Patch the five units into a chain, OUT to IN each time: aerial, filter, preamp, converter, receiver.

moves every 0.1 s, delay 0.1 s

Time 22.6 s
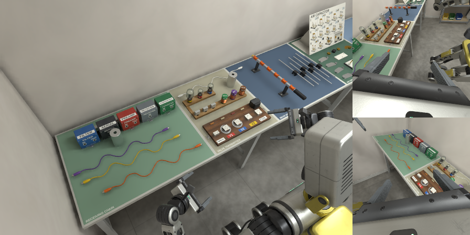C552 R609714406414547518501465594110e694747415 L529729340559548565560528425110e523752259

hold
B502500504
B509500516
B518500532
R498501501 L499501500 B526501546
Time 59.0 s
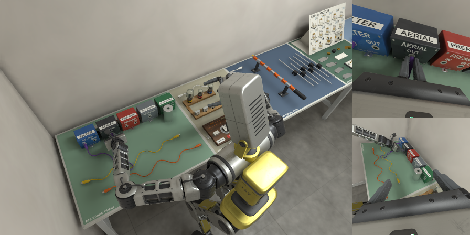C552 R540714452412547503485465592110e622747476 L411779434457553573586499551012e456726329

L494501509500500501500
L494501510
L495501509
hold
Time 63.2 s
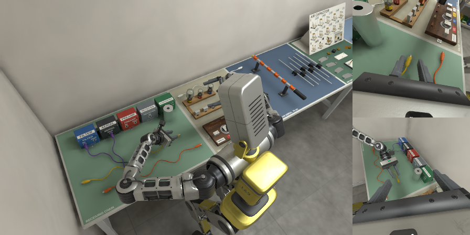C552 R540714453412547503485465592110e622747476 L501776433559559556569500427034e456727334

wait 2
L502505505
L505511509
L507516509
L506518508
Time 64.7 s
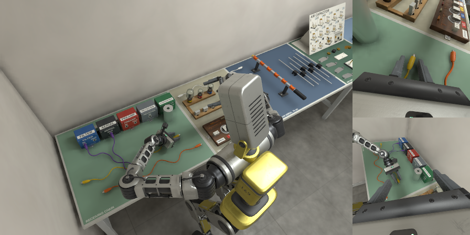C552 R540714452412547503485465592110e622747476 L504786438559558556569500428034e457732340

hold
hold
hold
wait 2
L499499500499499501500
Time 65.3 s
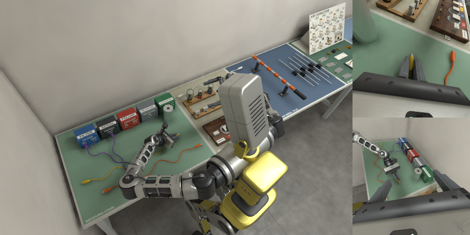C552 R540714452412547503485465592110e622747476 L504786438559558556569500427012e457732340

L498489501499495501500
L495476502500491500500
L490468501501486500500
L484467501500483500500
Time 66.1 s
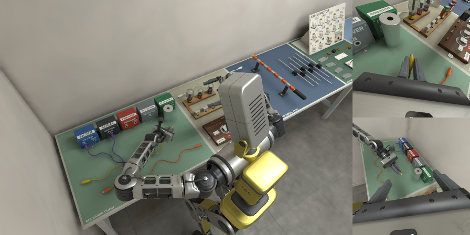C552 R540714453412547503485465592110e623746476 L494769439537559572589500454012e455715332

L463490499500481500500
L460493499500481500500
L458496498500481500500
L457499498499481500500
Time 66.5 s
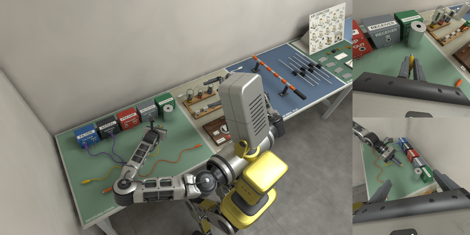C552 R540714453412547503485465592110e623746476 L479764438515558580598500481012e456712326

L456501498500481500500
L456503499500481500500e500506496
L457506500500481500500e499506501
L458509501500482500500e499506505
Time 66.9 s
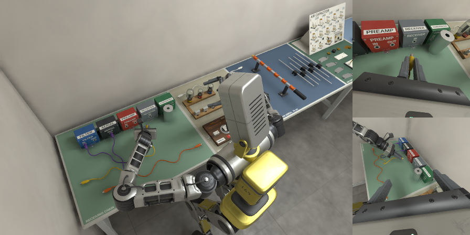C552 R540714453412547503485465592110e623746476 L460764437493559581600500509012e457715323

L460513503500482500500e498508510
L462517505500481500500
L468520507500483500500
L475522508500486500500
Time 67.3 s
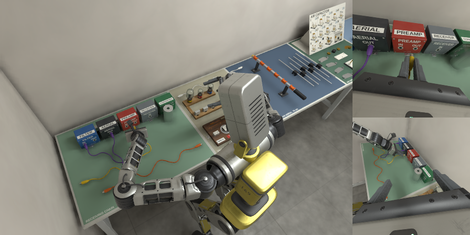C552 R540714453412547503485465592110e622747476 L442770438471559575593500536013e456719327

L483521508500490500500
L490517507500494500500
L496509504
hold
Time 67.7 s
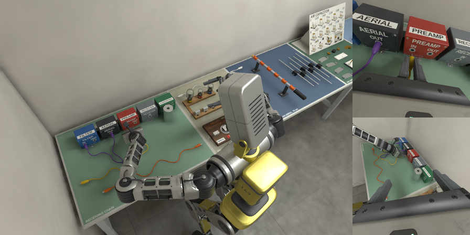C552 R540714453412547503485465592110e622747476 L434778441460559570587500550013e455724334

hold
L499500503
L498501506
L497501508
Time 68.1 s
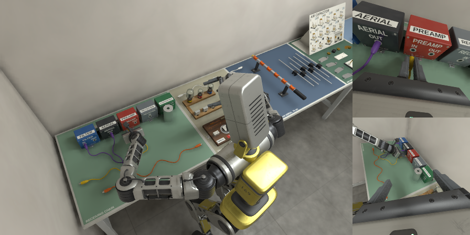C552 R540714452412547503485465592110e622747476 L434779442459559570586500550013e455725335

L496500507
L496499506
L497500506
L496500507
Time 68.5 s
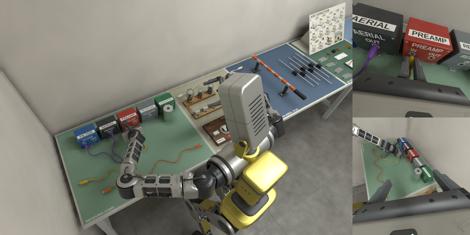C552 R540714453412547503485465592110e622747476 L432779445459559570586500550013e455725338

L496500507
L495501508
L495501509e501500508
L496501508501499501500e501500507
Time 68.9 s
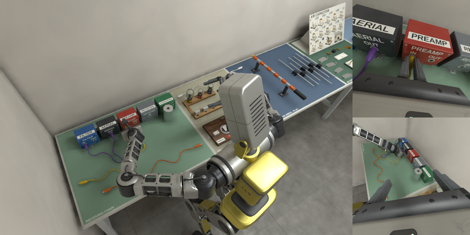C552 R540714452412547503485465592110e622747476 L431779447460559570586500550013e456725340

Le500499507
hold
hold
L497501505
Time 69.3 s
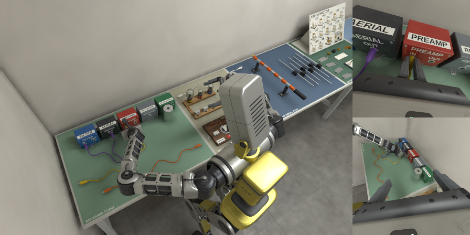C552 R540714452412547503485465592110e622747476 L431779447459559569586500551013e456724341

L498501503
L500501501
L501501499
hold
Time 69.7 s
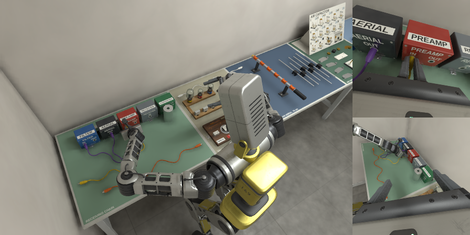C552 R540714453412547503485465592110e622747476 L431779447458559569586500551013e455724341

L501501499
hold
hold
L501501499500500499522
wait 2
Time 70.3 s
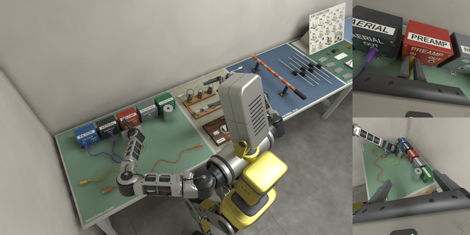C552 R540714453412547503485465592110e622747476 L431779447458558570586500551015e455725340

hold
L501494495
L503484488500498500500
L498474479500494500500
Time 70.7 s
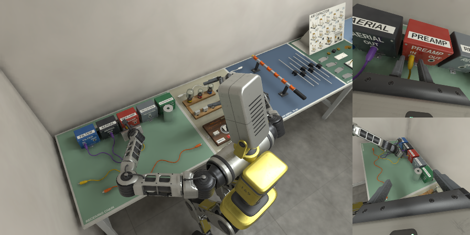C552 R540714453412547503485465592110e622747476 L431779446459559570586500551035e455724339

L488469470499490500500
L476470466499487499500
L465475466499484499500e501488482
L459483466499482499500e502490486
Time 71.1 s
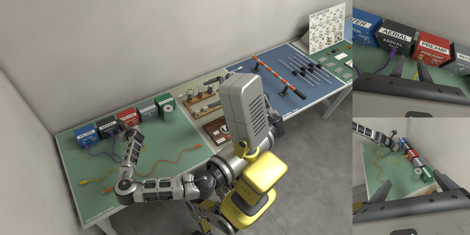C552 R540714453412547503485465592110e622747476 L427766434450559563578500562035e456720329

L458489465499481499500
L462494462499481499500
L466498458499481499500
L471503455499481499500
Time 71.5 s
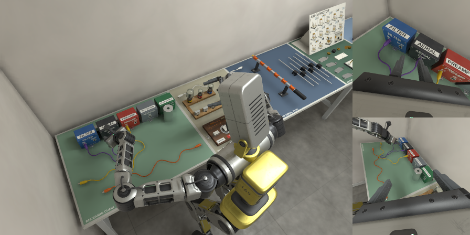C552 R540714453412547503485465592110e623747476 L410761419436561546558500581035e457717323

L476507452499481499500
L480509449499482499500
L483511447499482499500
L484513447499482499500
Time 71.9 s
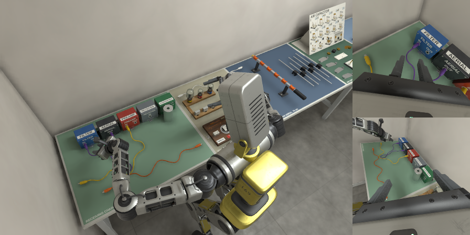C552 R540714453412547503485465592110e623746476 L399763398427563526534500594035e459718315

L485516447500482499500
L485517451500483499500
L487518459499485499500
L489516471499488499500
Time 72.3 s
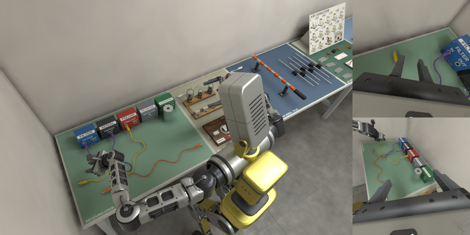C552 R540714452412547503485465592110e623746476 L392770375423564506508500600035e462720307

L491515482500491499500e498499502
L493511491500495500500
hold
hold
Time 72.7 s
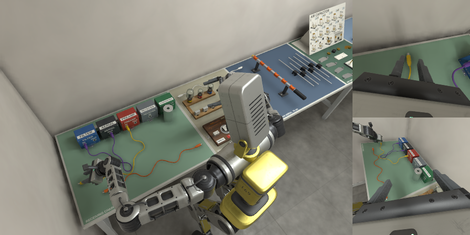C552 R540714453412547503485465592110e623746476 L388776366424565495494500600035e462720307

hold
L495505499500498500500
L490511497500496500500
L489516497500496500500
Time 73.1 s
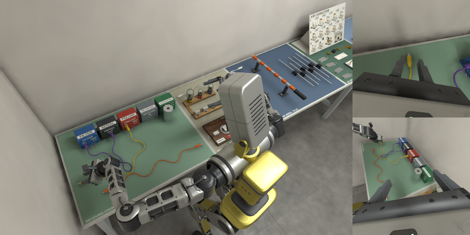C552 R540714453412547503485465592110e623746476 L388777366424565494493500600035e461720308

L491517497500496500500
L494516498
L497513499500499500500
L499510500
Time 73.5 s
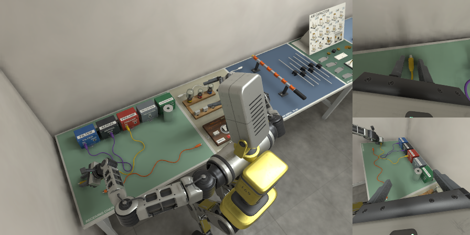C552 R540714453412547503485465592110e623746476 L383784364424565490487501599035e460722312

L499506500
L500503499
hold
hold
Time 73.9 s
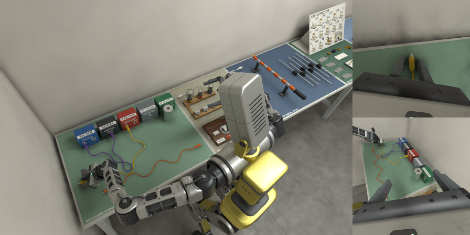C552 R540714453412547503485465592110e623746476 L383786364424564490487500599035e459723313

L500502499500500500466
hold
hold
hold
hold
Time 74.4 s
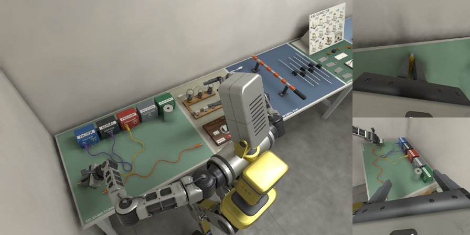C552 R540714453412547503485465592110e623746476 L383786364424564490487500599013e459723313

hold
L499495502500501499500
L497482505500505499500
L493469513500510500500
L488464524500514501500
L483468534500517500500
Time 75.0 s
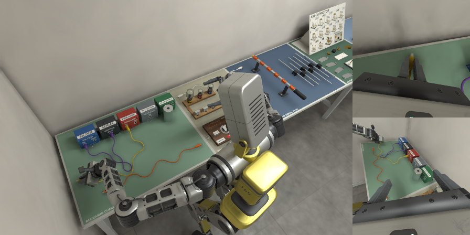C552 R540714452412547503485465592110e623746476 L382779367424565496495500600013e460721311

L480475540500519500500e494493517
L484480541501519501500e494493518
L491482540501519501500
L500482537500519500500
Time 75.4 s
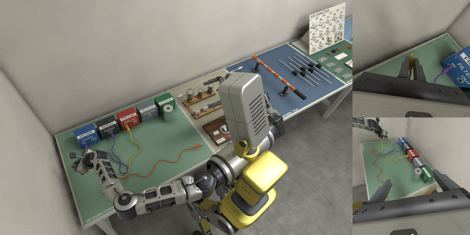C552 R540714453412547503485465592110e623746476 L374768383425565516521500598013e458718317

L509482534500519500500
L520483531500519500500
L529485528500518500500
L532491526500518500500
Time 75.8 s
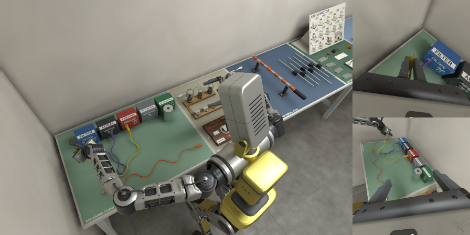C552 R540714453412547503485465592110e623746476 L378761398433565537548500588013e457717320

L529501525500519500500
L523516524500519500500
L515528523500519500500
L509535521500517500500e496507515
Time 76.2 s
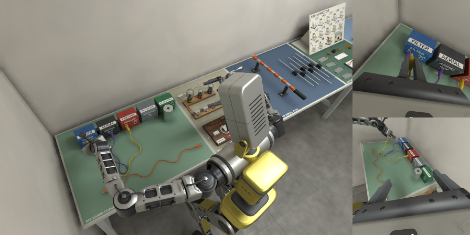C552 R540714453412547503485465592110e623746476 L390761409445564554570500571013e457717319

L503536517500514500500
L500531513500511500500
L499525508500508500500
L499515505500505500500
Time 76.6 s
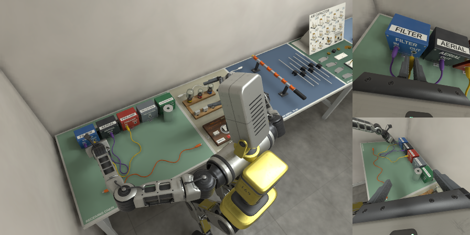C552 R540714453412547503485465592110e623746476 L392777417459564565584500553013e456723327

L500506502
hold
hold
hold
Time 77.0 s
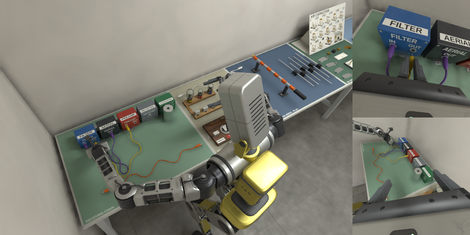C552 R540714453412547503485465592110e623746476 L392779418461564566586500551013e456724327

L499499503
L498498506500501501500
L497499507
L496500506
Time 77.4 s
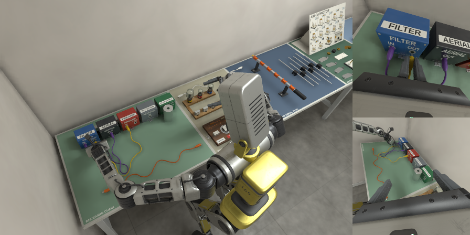C552 R540714453412547503485465592110e623746476 L391779420461564566586500550013e456724329

L496500506
L497500506
L496500506
L496500507
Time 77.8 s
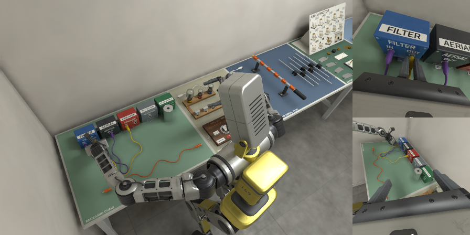C552 R540714452412547503485465592110e623746476 L390779422462564566587500550013e456725332

L495500508
L494501509
L495501508
hold
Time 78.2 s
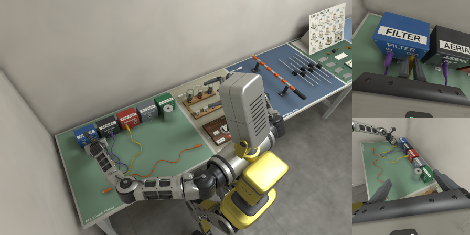C552 R540714452412547503485464592110e623746476 L389779423462565566587500550013e456726334

hold
L497501505
L498501503
L500501501
L501501499
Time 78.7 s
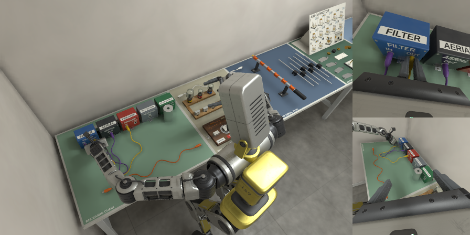C552 R540714452412547503485465592110e623747476 L389779423462565566587500550013e456726334

hold
hold
L501500499500500499538
hold
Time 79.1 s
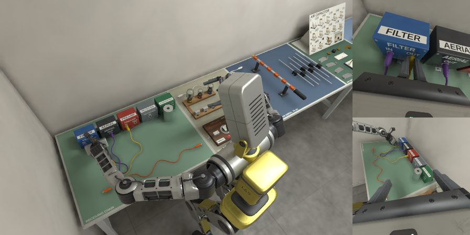C552 R540714453412547503485465592110e623746476 L389779423461564566586500550013e456726333

L500500499
hold
L501499499
L506489494
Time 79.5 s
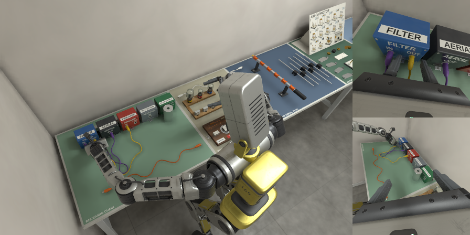C552 R540714453412547503485465592110e623746476 L389779422462564566586500550051e456726333

L512479489
L524472489500501501500
L536471493501502501500
L544477502501503500500
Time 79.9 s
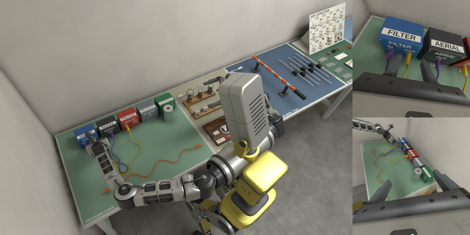C552 R540714453412547503485465592110e623746476 L395772419461564567587500550051e456721324

L548484510501503500500
L550489515501503500500
L550490516501503500500
L550491517501503500500e499497502
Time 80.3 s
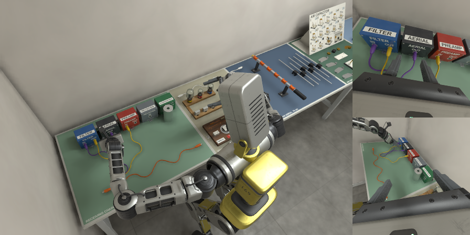C552 R540714453412547503485465592110e623747476 L415764422464563569589500546051e458718317

L549492518501502500500e498497507
L549492518501502500500e497498511
L549493518501502500500e496501514
L549493518501502500500e496500518
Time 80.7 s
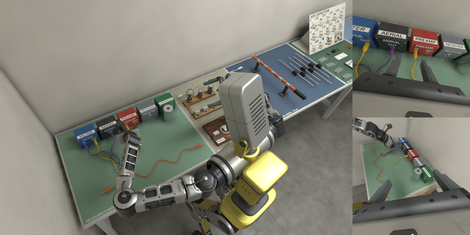C552 R540714453412547503485465592110e623747476 L437760430466561571590500543051e457717319

L549494518501502500500e496499523
L549493519501502500500e496499527
L549494519501502500500e497500532
L549495519501502500500e498500535
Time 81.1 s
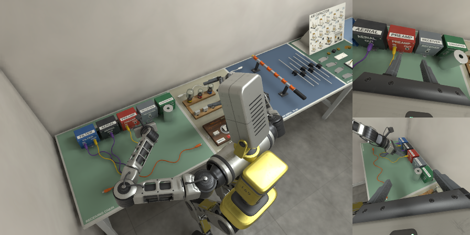C552 R540714453412547503485465592110e623746476 L458757438467560573591500541051e456717329

L549495520501502500500e500499539
L549496521501502500500
L547498521501502500500
L542501519501502500500
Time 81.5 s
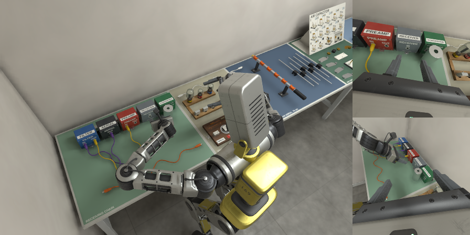C552 R540714453412547503485465592110e623747476 L479755447469559575592500538051e456717346

L535503517501502500500e509502535
L525504514
L516504511500501501500
L508503506500501500500
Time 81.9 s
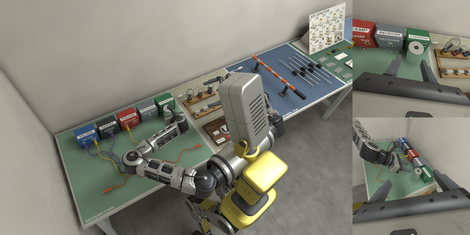C552 R540714453412547503485465592110e623746476 L494756454471558576593499536051e459718361

L503501502
hold
hold
L497506506500500500530
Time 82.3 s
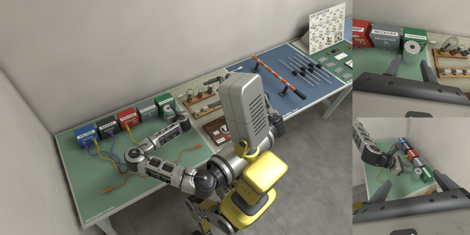C552 R540714453412547503485465592110e623746476 L496756456471558576594499535051e460719364

L494511514
L493516521
L492519525500501501500
L491520526e506508512
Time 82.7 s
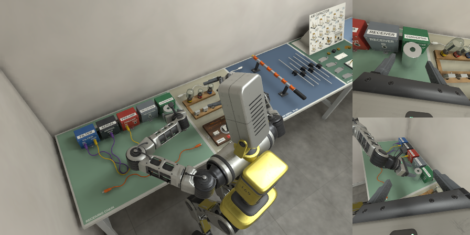C552 R540714453412547503485465592110e623746476 L494762463471558576594500535081e461721367

L491519526e507508513
L492517523e507508512
L493515519e507507511
L494511514
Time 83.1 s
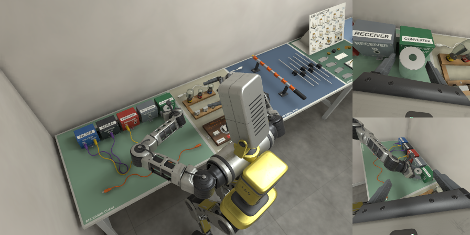C552 R540714453412547503485465592110e623747476 L490770473472558576594500535081e464725372

L496508510
L498504505
L500501502
hold
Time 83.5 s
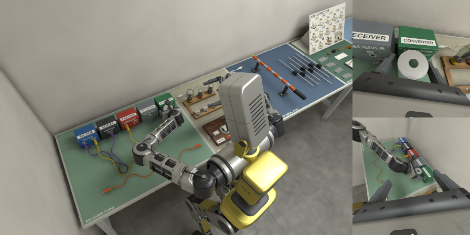C552 R540714453412547503485465592110e623746476 L489773477472558577594500535081e466727375

hold
L500499500501500500475
hold
L500500500500500500500
hold
